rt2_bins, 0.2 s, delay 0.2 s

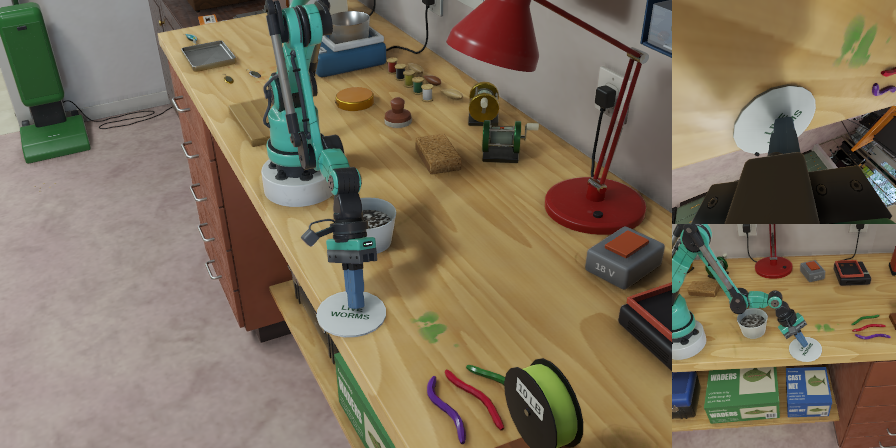R 153 -360 900, 10 -49 -87, 74 -54 40, 0. Camera 303 -1251 1632, -16 82 -55, 99 14 -7

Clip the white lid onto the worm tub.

0 132 117 128 128 128 128 255
